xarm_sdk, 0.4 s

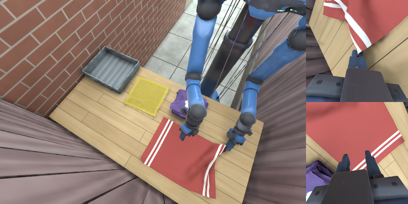R 613 -26 167, 29 6 -95, 85 -48 23, 40. L 519 244 40, 69 6 -73, -63 -44 -63, 2. Base. Camera 828 -82 977, -34 -23 -91, -50 86 -3
right.set_servo_cartesian([612.8, -25.5, 166.9, 166.3, -10.8, 63.2])
right.set_gripper_position(364)
left.set_servo_cartesian([519.4, 243.6, 40.1, -138.9, -15.5, -68.2])
left.set_gripper_position(19)
base.move(0.0, 0.0, 0.0)

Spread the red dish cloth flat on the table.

right.set_servo_cartesian([623.6, -50.4, 167.0, 160.6, -5.0, 75.5])
left.set_servo_cartesian([513.8, 257.7, 34.8, -139.0, -10.3, -73.4])
left.set_gripper_position(41)
base.move(0.2, 0.0, 0.0)
